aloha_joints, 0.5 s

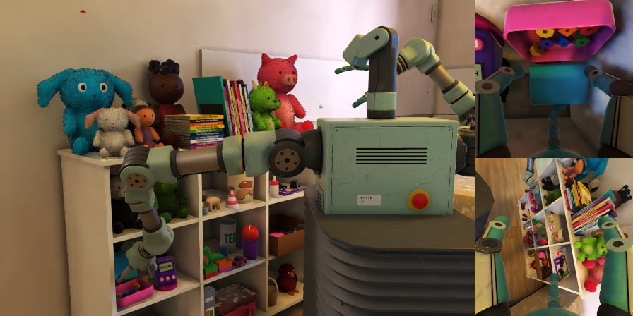R joints 96 31 -42 99 -94 96 -148, 439 -17 674, 6 85 -52, 92 15 35, 142, tips 0 -82 147, 71 41 147, -71 41 147. L joints 14 87 -71 94 2 -49 87, 340 714 100, 54 57 -62, -84 38 -38, 104, tips 0 60 147, 52 -30 146, -52 -30 147. Torso joints 28. Camera -971 277 657, 99 6 -14, 6 -100 -1
[0.239, 1.520, -1.239, 1.634, 0.031, -0.853, 1.522, 0.73, 0.000, 0.060, 0.147, 0.052, -0.030, 0.146, -0.052, -0.030, 0.147, 1.677, 0.546, -0.740, 1.730, -1.637, 1.667, -2.590, 1.00, 0.000, -0.082, 0.147, 0.071, 0.041, 0.147, -0.071, 0.041, 0.147, 0.028]

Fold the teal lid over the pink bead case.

[0.232, 1.516, -1.235, 1.651, 0.046, -0.930, 1.584, 0.73, 0.000, 0.060, 0.147, 0.052, -0.030, 0.146, -0.052, -0.030, 0.146, 1.677, 0.546, -0.740, 1.731, -1.637, 1.667, -2.590, 1.00, 0.000, -0.082, 0.147, 0.071, 0.041, 0.147, -0.071, 0.041, 0.147, 0.028]
